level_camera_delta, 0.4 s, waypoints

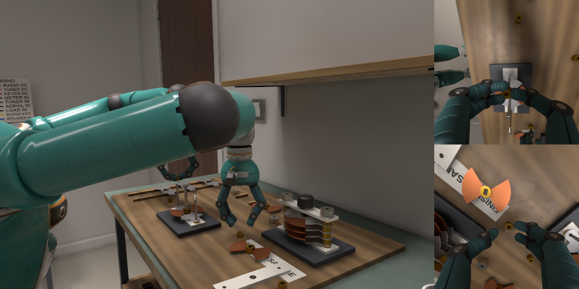R 46 287 710, 0 100 0, -96 0 28, 27, tips 0 -23 145, 12 22 147, -12 21 147. L -125 227 866, -8 100 -5, 91 10 40, 5, tips 0 14 129, 12 -6 131, -12 -9 131. Base. Camera 346, -1 15 99, 100 4 0

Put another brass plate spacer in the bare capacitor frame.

R499528502500500500484t500509500i500491500m500491500 L500521501498499500495t500495498i500503499m500505497
